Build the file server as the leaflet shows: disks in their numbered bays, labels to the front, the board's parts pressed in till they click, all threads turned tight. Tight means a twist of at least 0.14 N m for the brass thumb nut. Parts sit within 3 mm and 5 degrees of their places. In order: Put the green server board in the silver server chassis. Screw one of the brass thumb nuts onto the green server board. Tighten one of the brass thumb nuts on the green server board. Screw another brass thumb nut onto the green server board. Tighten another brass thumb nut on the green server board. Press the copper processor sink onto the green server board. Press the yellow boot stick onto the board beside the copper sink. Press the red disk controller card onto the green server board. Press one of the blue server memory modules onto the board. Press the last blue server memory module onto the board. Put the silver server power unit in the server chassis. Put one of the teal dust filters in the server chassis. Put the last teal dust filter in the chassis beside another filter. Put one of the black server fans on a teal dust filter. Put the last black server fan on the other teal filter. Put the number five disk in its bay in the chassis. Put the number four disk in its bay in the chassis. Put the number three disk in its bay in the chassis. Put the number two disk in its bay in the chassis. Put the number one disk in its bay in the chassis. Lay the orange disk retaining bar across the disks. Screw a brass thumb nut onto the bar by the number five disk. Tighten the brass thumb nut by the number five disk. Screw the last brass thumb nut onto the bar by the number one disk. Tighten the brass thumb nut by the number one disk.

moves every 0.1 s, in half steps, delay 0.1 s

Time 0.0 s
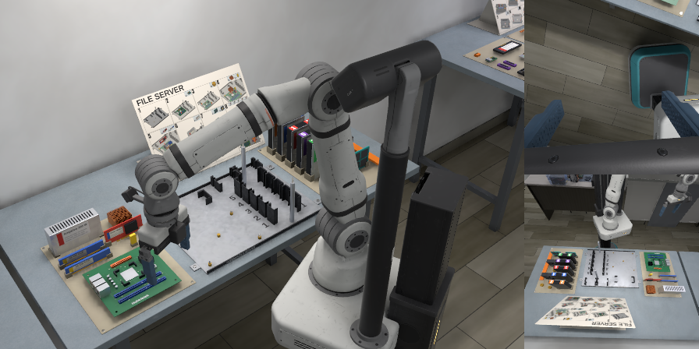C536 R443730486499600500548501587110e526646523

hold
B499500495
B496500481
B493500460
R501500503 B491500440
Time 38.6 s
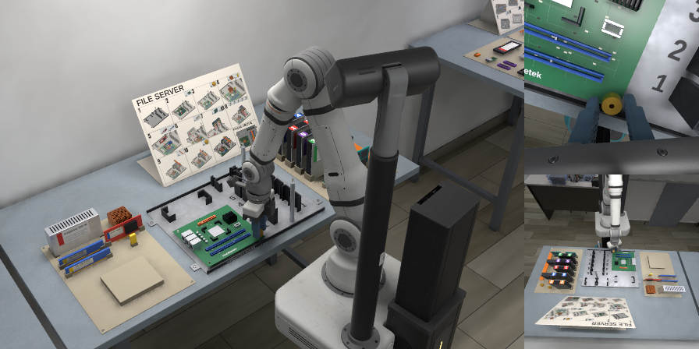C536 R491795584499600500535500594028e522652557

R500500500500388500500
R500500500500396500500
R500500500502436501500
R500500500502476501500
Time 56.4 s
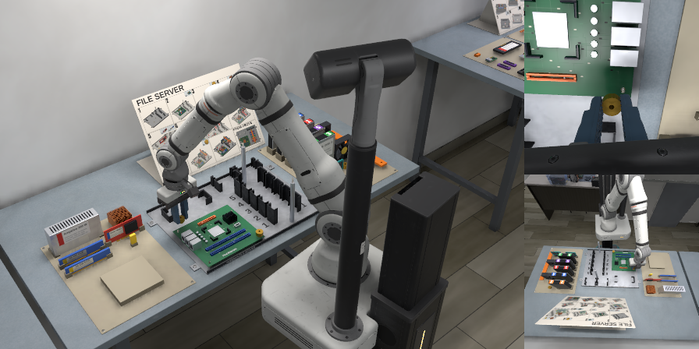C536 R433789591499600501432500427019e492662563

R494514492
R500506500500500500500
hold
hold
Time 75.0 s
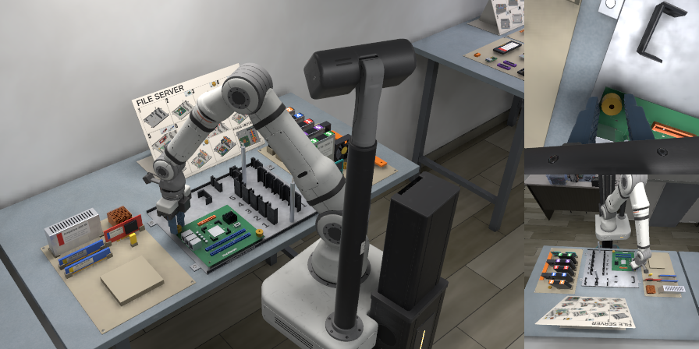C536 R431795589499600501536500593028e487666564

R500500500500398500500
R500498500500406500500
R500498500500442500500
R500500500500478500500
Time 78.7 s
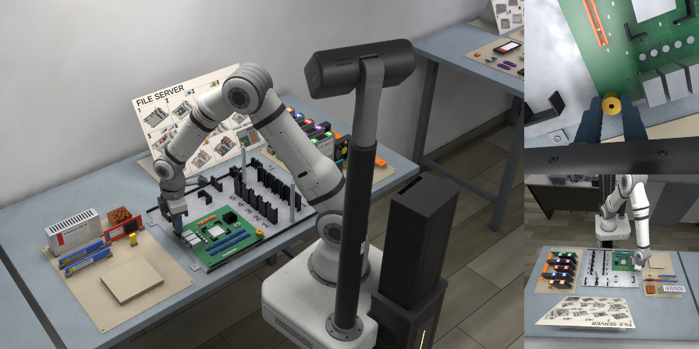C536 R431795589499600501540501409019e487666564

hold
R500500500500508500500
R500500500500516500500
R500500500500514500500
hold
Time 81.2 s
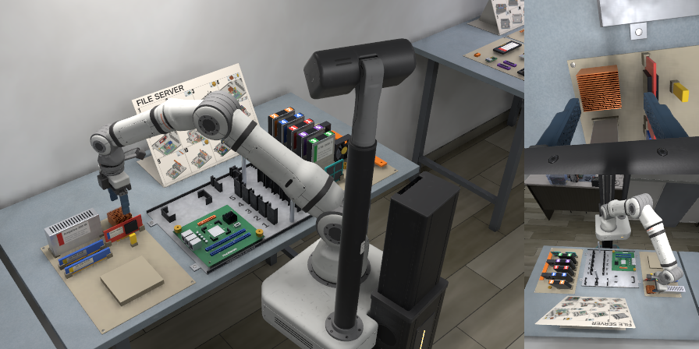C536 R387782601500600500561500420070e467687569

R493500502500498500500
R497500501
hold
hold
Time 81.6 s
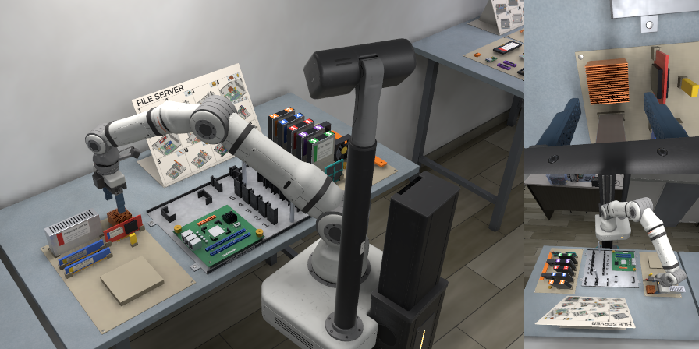C536 R385781602499600500562501422070e466690569

R503518503
R504538508
R505550510
R503550509
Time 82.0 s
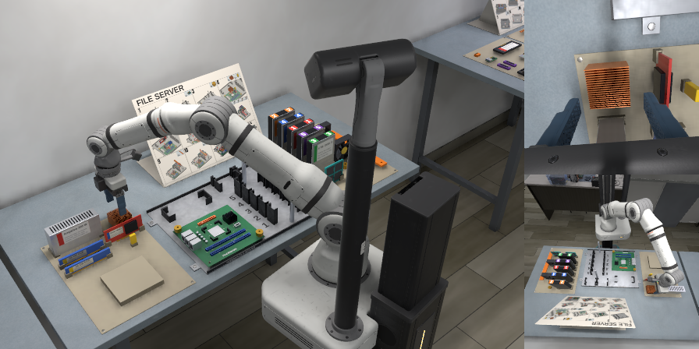C536 R385785603499600500562501422070e465691570

R503544503
R500534500
R500520500
R500508500500500500479
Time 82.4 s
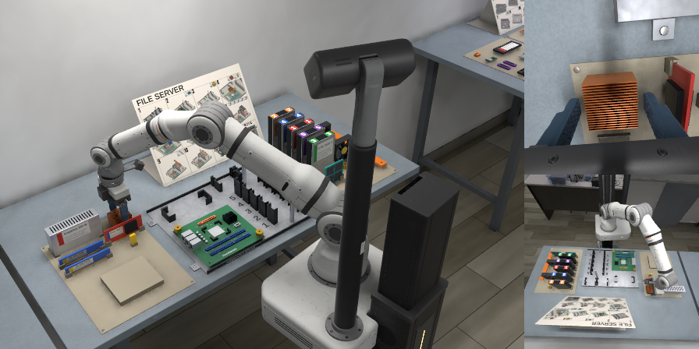C536 R386795604499600500562501422070e463695571

R500502500
hold
R500502500
hold
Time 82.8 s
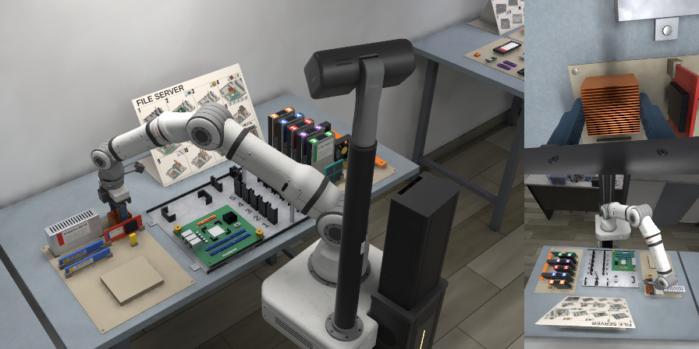C536 R386796604499600500562501422056e463696571

hold
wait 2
R500480500
R504456499
R518430495
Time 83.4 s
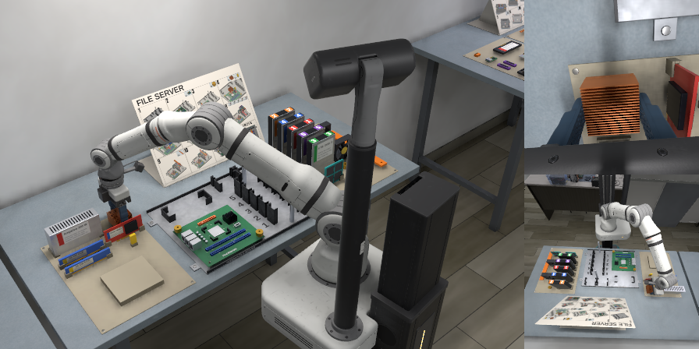C536 R386794604500600500562500422056e463695571

R540422492
R564432489
R585454483
R598476481
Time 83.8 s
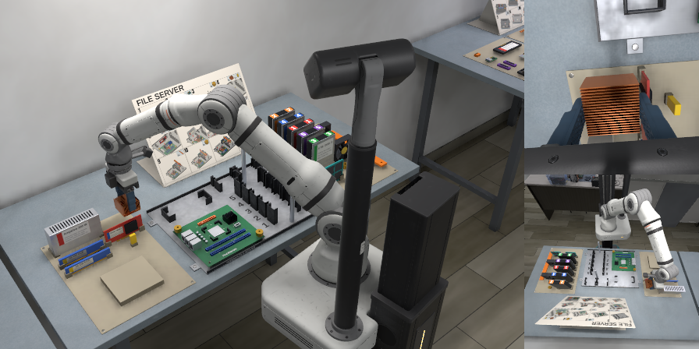C536 R396780602499600501562501422056e471682569

R603492480
R603502480
R601508480
R601510480
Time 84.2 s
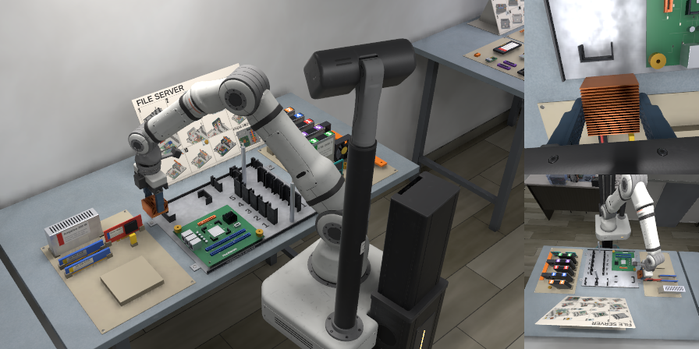C536 R417779598499600501562501422056e485668565

R603512480
R603512480
R601514480
R597518480
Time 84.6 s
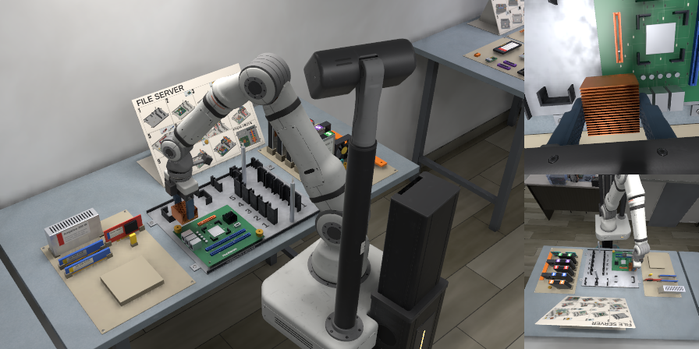C536 R439783593499600501562501422056e497659562

R590520482
R572520485
R552518489
R527514494
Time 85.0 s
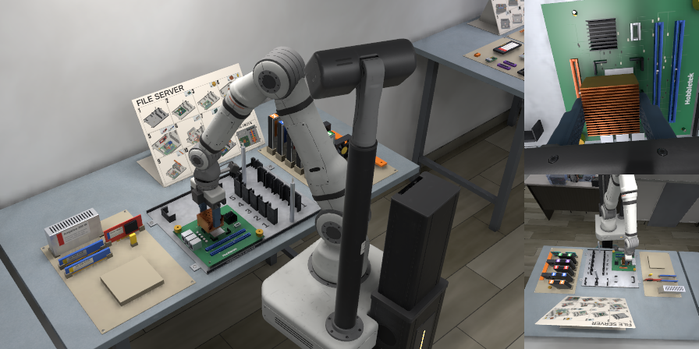C536 R457788589499600500562501422056e505654561

R511508497
R503504499
hold
hold
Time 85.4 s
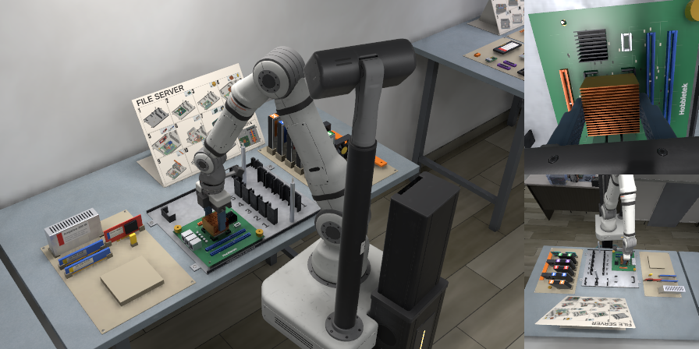C536 R459790589499600500562501422056e505654561

R500496500
hold
R500502500
R500506500
R500512500
R500514500
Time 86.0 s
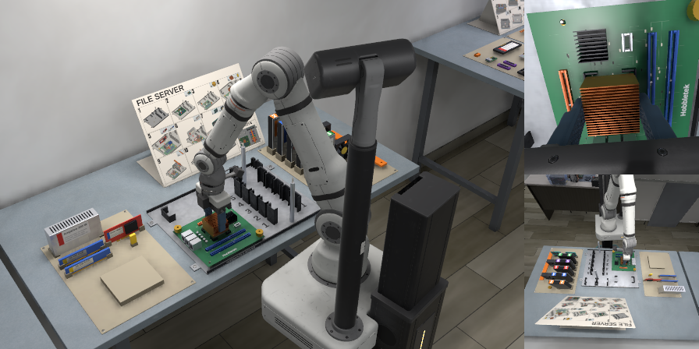C536 R459791589499600500562501422056e505655562

R500516500
R500516500
R500526500
R500532500
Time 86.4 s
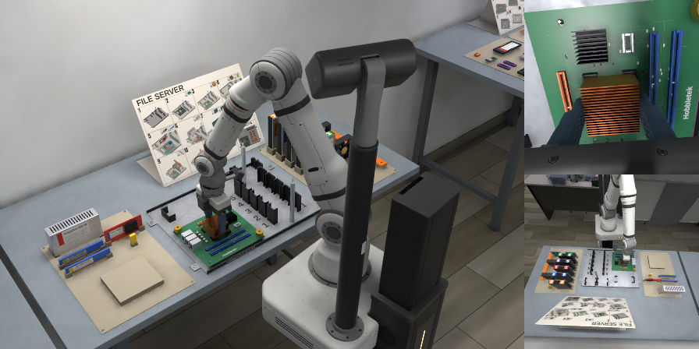C536 R459793589499600501562501422056e503656563

R500532500
R500528500
R500514500
R500500500
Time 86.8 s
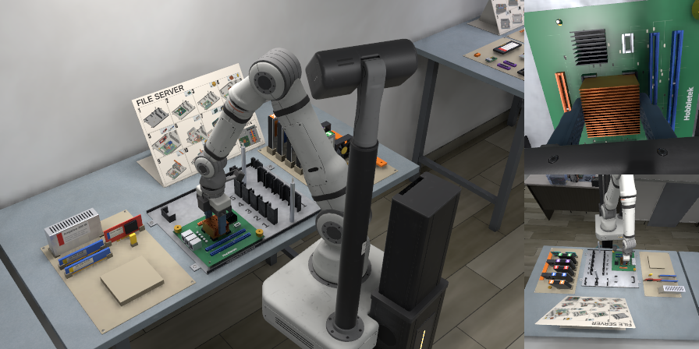C536 R459793589499600500562501421056e502656563

R500498500
hold
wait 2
R500500500500500500510
R500500500500500500507
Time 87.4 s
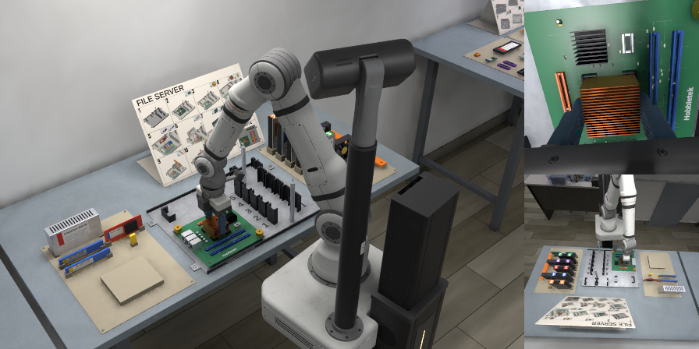C536 R459793589499600500562501421056e503656563

hold
hold
R500496500
R500476500
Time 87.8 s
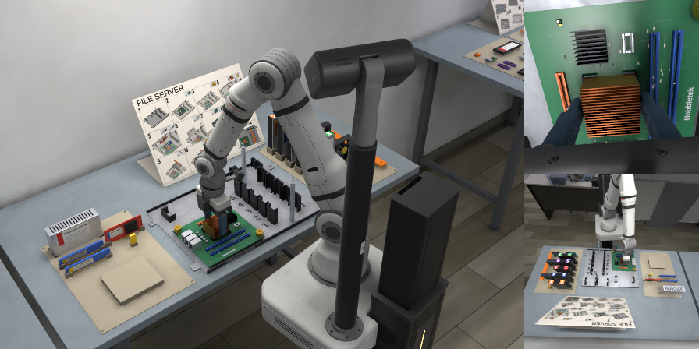C536 R459793589499600500562501421063e503656563

R496458499
R468454494
R435462488
R409478483
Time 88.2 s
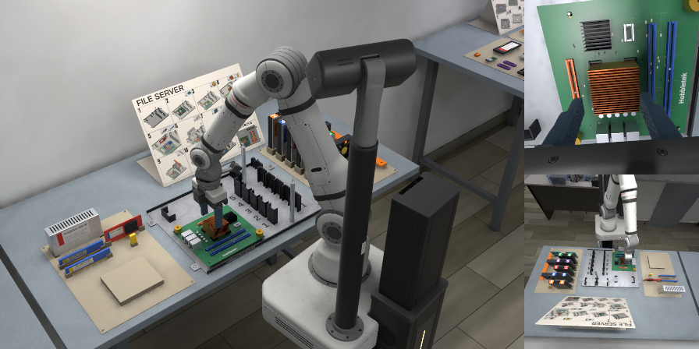C536 R454785588499600501562501421063e506654560

R399492480500500500461
R395498481
R393500480
R393500480
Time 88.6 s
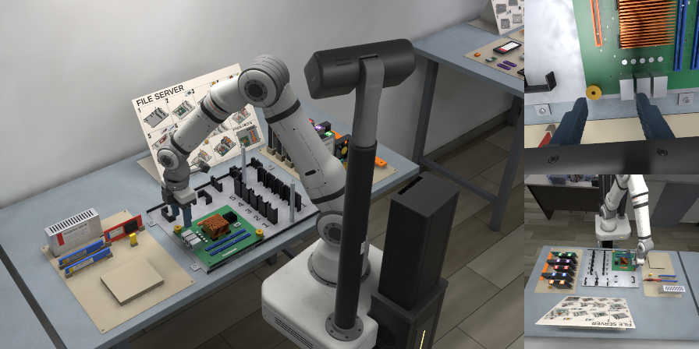C536 R433783584499600501562501421049e496658558

R395500481
R397500480
R403500482
R421504485
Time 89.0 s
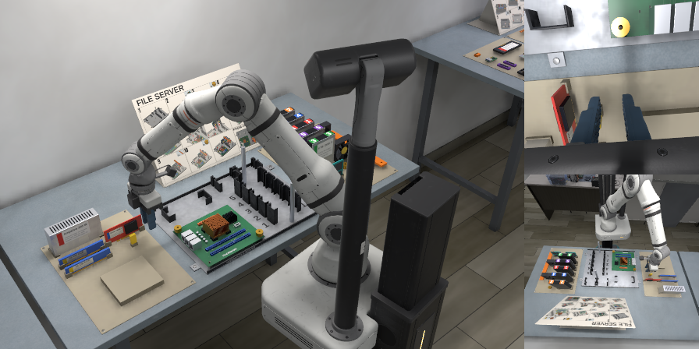C536 R410783580500600501562501421024e483667558

R444508491
R470510495
R490510499
R500506500500500500500
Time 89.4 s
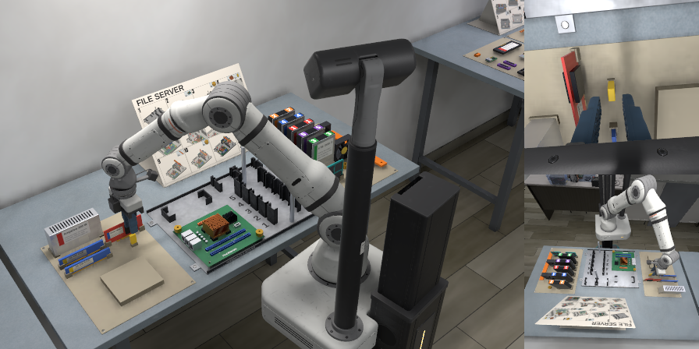C536 R400785578499600501562501421024e475674557

hold
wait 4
R502502501
hold
R500500500
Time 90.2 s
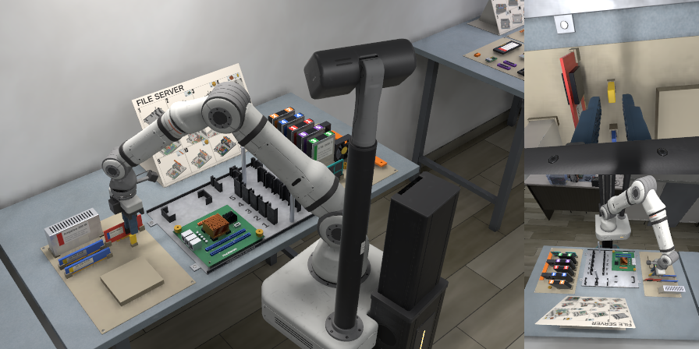C536 R400786579499600500562501421024e475674557

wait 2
R500518500
R500536500
R500542500
R500536500
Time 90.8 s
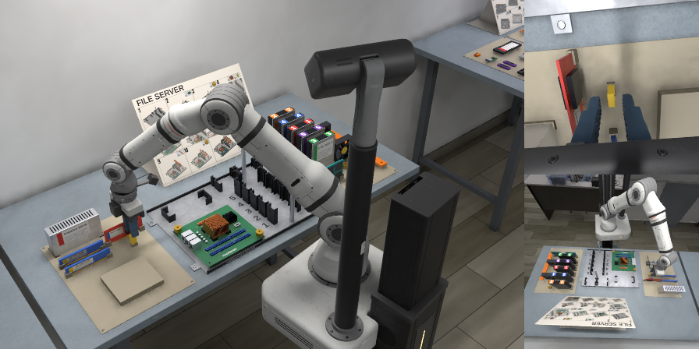C536 R400789579500600500562501421024e473676558

R500522500
R500510500500500500483
hold
R501502498
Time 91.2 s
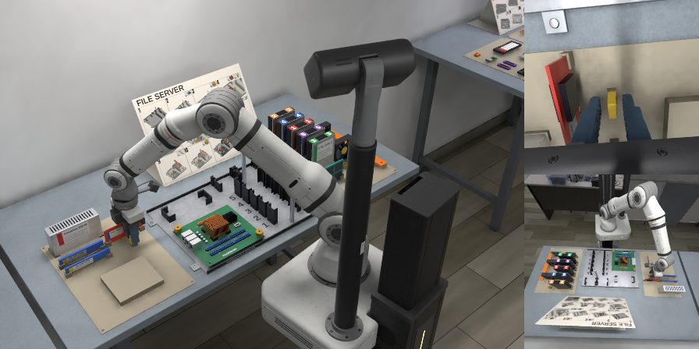C536 R400795579500600500562501421022e471679558

hold
R500502500
hold
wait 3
R502480501
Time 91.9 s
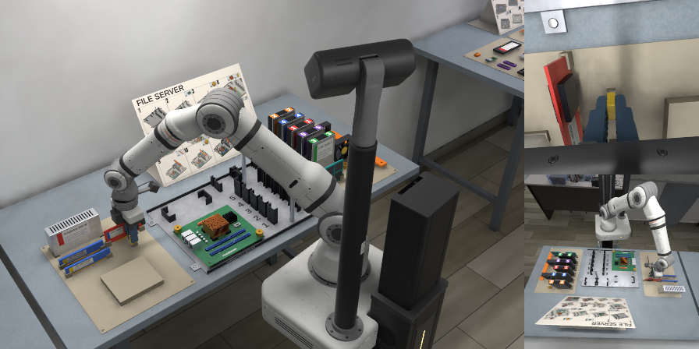C536 R400795578500600500562501421008e471679558

R510460503
R539454508
R573462515
R592470521
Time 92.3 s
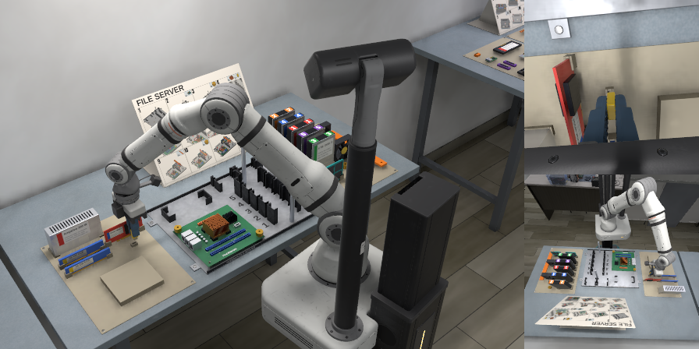C536 R403789579500600500562501421008e475674558

R600476522
R600480522
R600480522
R602480522
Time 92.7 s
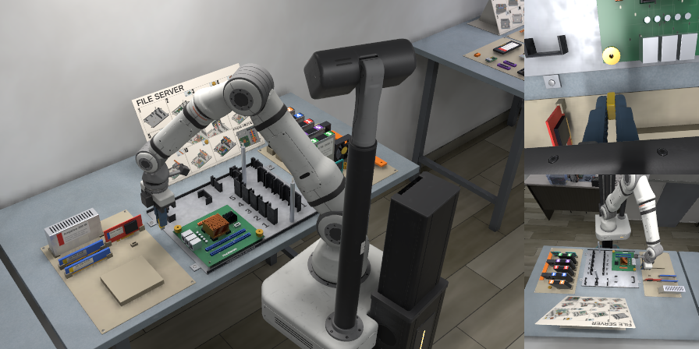C536 R424783584499600500562501421008e490662559

R602482522
R602488522
R602492522
R602496522
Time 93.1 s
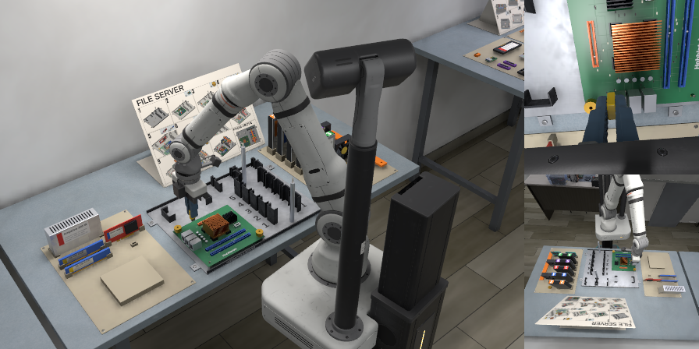C536 R446780588499600500562501421008e504654558

R602500522
R596508520
R584516519
R553530513
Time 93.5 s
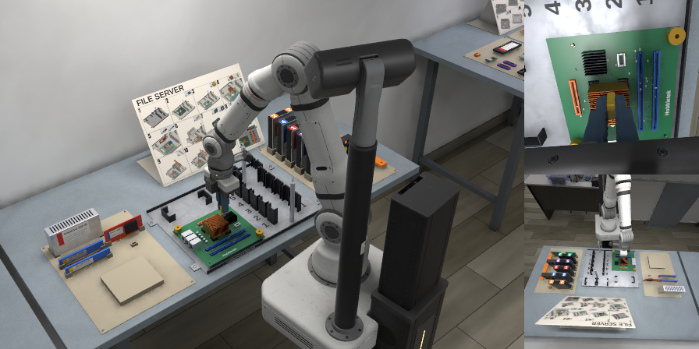C536 R468780593499600500562501421008e517649558

R522540505
R504536501
R500520500
R500506500
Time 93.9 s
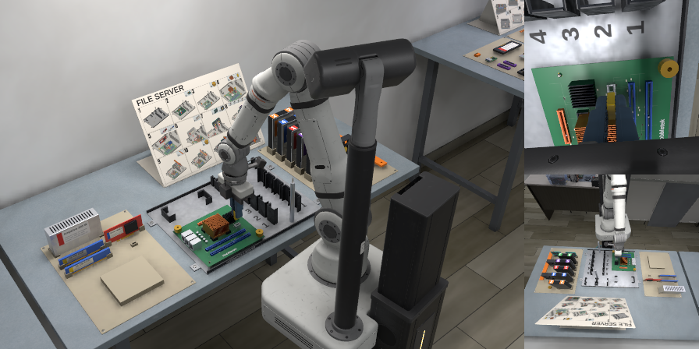C536 R475787594500600500562500421008e515651561

hold
hold
hold
R500504500
R500510500
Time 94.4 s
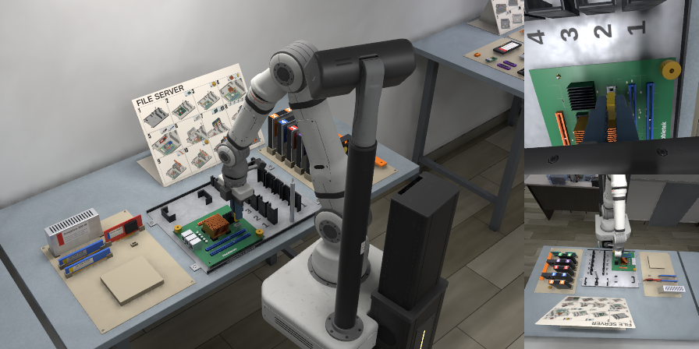C536 R475788594500600501562501421008e515651562

R500516500
R500518500
R500518500
R500522500
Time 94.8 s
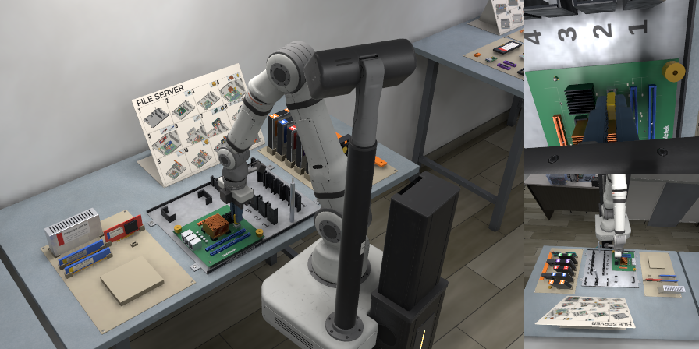C536 R475791594500600501562501421008e513652564

R500526500
R500526500
R500528500
R500526500
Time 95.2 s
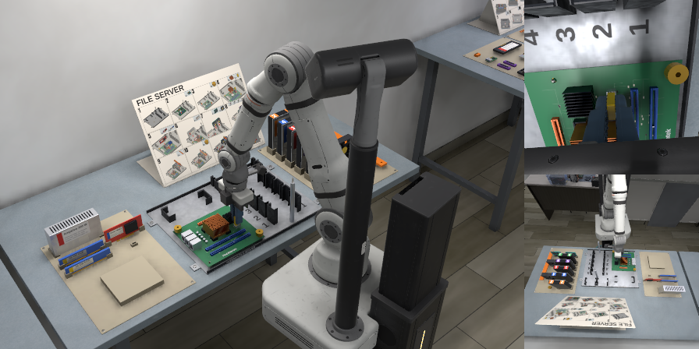C536 R475792594499600501562501421008e511653565

R500514500
R500502500
R500500500
hold
